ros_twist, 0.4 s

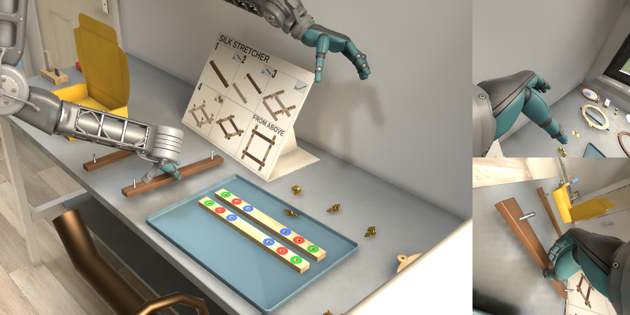R 65 17 833, -6 53 -85, -100 1 8, 21, tips 15 27 125, 21 65 126, 4 62 125, -12 58 122. L 338 320 1104, 65 -32 -69, -49 -87 -5, 96, tips 15 12 123, 21 -106 124, 4 -106 125, -13 -107 122. Base. Camera 1094 -665 1599, -65 57 -51, 66 75 0

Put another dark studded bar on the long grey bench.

right_twist: {linear: {x: -0.004, y: -0.005, z: -0.010}, angular: {x: 0.05, y: 0.00, z: 0.00}}
right_gripper: {position: 0.007}
right_thumb: {thumb_x: 0.000, thumb_y: 0.000, thumb_z: 0.000}
right_index: {index_x: 0.000, index_y: 0.000, index_z: 0.000}
right_middle: {middle_x: 0.000, middle_y: 0.000, middle_z: 0.000}
right_ring: {ring_x: 0.000, ring_y: 0.000, ring_z: 0.000}
left_twist: {linear: {x: 0.000, y: 0.000, z: 0.000}, angular: {x: 0.00, y: 0.00, z: 0.00}}
left_gripper: {position: 0.096}
left_thumb: {thumb_x: 0.000, thumb_y: 0.000, thumb_z: 0.000}
left_index: {index_x: 0.000, index_y: 0.000, index_z: 0.000}
left_middle: {middle_x: 0.000, middle_y: 0.000, middle_z: 0.000}
left_ring: {ring_x: 0.000, ring_y: 0.000, ring_z: 0.000}
cmd_vel: {linear: {x: 0.000, y: 0.000}, angular: {z: 0.000}}
